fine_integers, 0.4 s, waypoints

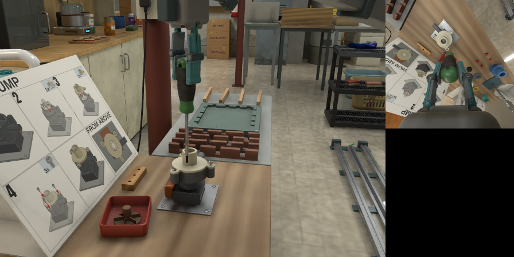R 824 415 275, 0 0 -100, -74 68 0, 32. Base. Camera 678 1035 407, 20 -92 -35, -98 -21 0
82443,41539,27483,-12597,28738,40,3213,0,0,0

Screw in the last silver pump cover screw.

80030,40165,27500,-25189,18720,-30,30,0,-23,0
